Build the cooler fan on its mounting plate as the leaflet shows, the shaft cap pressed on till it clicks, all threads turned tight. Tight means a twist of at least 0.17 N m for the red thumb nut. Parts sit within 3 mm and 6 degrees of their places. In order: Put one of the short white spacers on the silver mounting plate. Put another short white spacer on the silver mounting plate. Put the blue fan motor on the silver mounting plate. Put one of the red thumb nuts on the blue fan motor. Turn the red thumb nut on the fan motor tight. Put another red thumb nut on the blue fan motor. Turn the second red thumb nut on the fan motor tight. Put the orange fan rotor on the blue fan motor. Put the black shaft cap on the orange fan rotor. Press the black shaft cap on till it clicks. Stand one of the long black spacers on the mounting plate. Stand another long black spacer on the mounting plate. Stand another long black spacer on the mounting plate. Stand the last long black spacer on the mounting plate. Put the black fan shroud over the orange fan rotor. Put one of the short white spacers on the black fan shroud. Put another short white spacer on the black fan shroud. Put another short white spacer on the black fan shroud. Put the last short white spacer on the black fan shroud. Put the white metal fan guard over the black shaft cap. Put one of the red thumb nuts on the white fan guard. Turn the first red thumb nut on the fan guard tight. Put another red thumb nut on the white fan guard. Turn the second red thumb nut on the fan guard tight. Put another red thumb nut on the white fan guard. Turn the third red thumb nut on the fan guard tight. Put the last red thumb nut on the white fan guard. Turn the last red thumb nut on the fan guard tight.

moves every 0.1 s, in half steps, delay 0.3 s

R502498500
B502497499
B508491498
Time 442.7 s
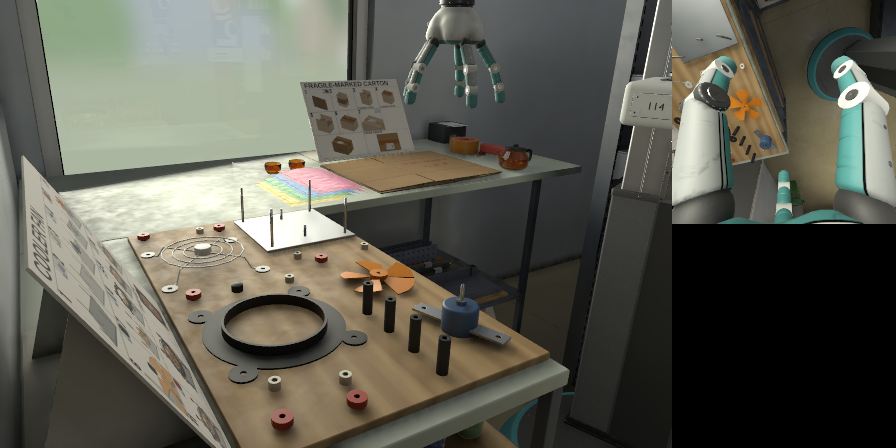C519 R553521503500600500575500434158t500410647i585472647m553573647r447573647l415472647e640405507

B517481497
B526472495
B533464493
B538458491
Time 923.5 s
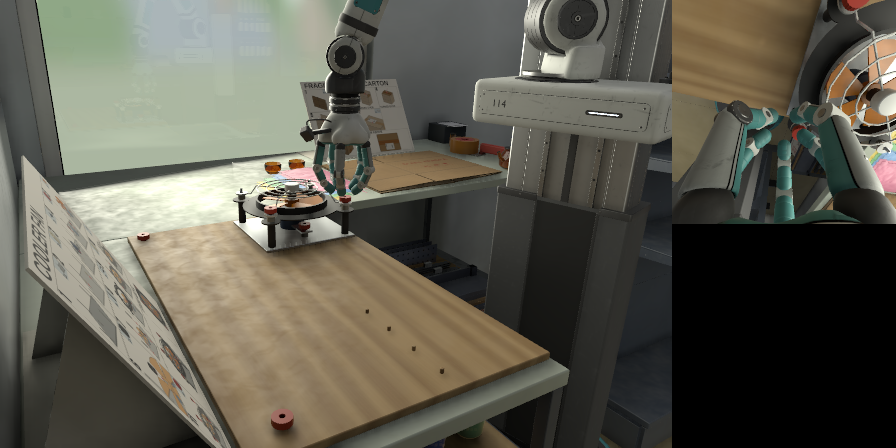C519 R505568511500600501515499599034t500475646i524492647m515520647r486521647l476492646e552415510

R486504395498468502500
R486502395498468502500
R488504395498468500500
R486504395498468500500
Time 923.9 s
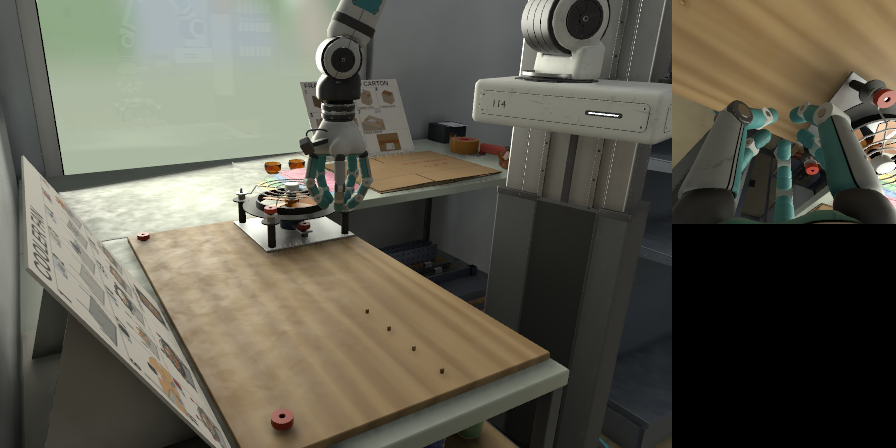C519 R501569485500600501488499599034t500475646i524492647m515520647r485521647l476492647e551418496

R486504395498468500500
R486502395498468500500
R488502397500468500500
R486504397500468500500
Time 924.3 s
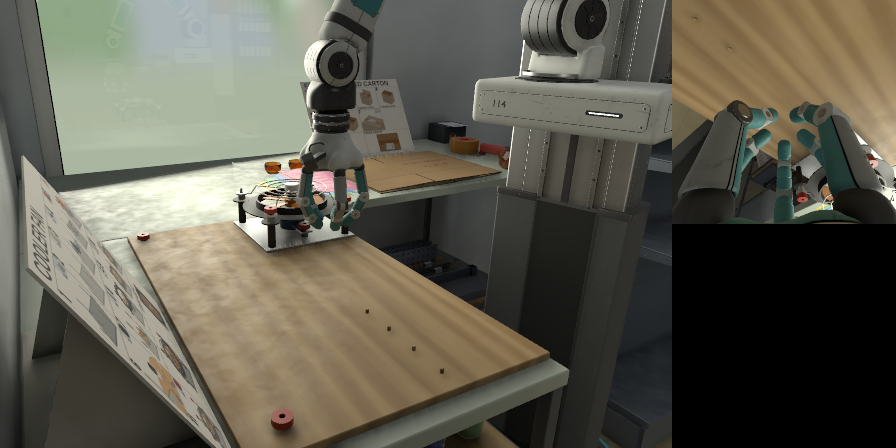C519 R498570465500600500467500594034t500475646i524492647m515520647r485521647l476492647e549421487

R486504395498468502500
R486504395498466502500
R486502397498466500500
R486502397498468500500
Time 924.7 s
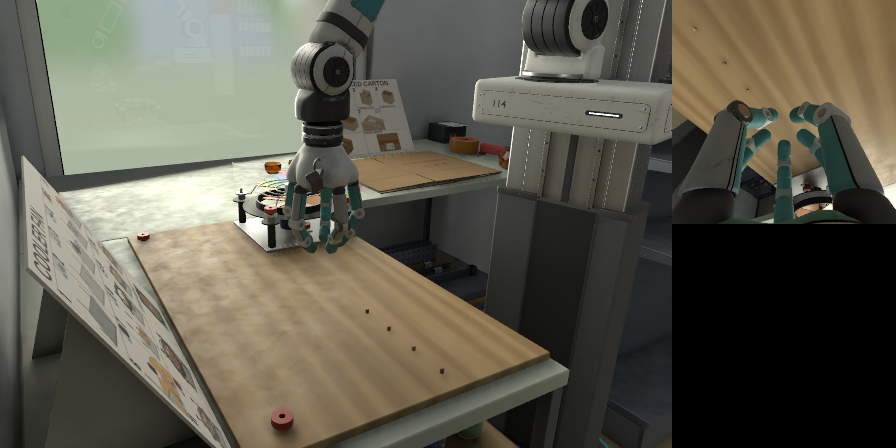C519 R495571439500600501443499582034t500475646i524492647m515520647r485521647l476492647e548429473

R486502397498468500500
R486502397498468500500
R484504396498468500500
R484504396498468502500
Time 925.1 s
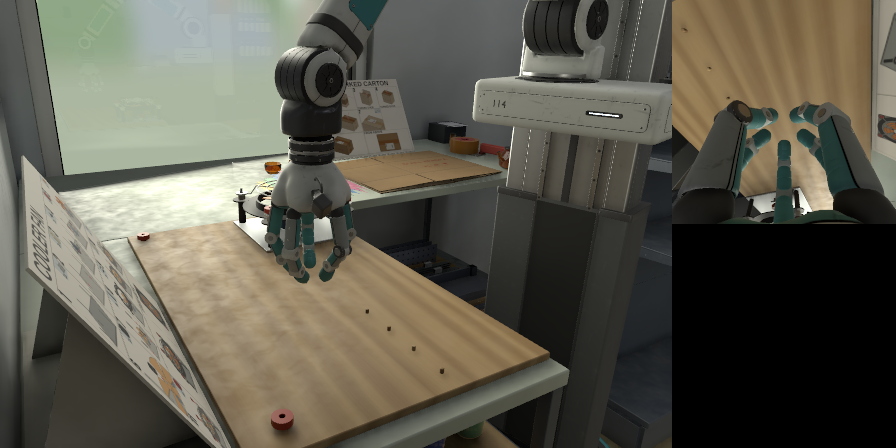C519 R493572419500600501427500568034t500475646i524492647m515520647r485521647l476492647e548436464

R486504397498468502500
R486504397500468500500
R488508409500472500500
R489512429498478502500
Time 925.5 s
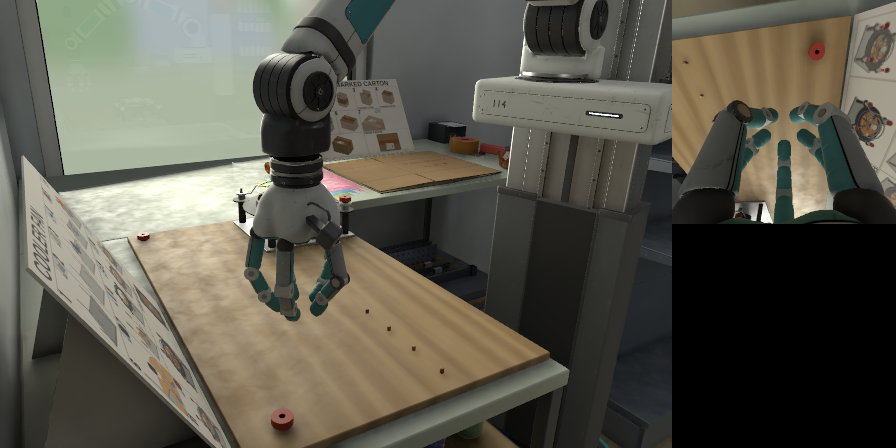C519 R489573394500600500411500546034t500475646i524492647m515520647r485521647l476492647e547452451

R493512456498486502500
R496514485
R500512500498500500500
hold
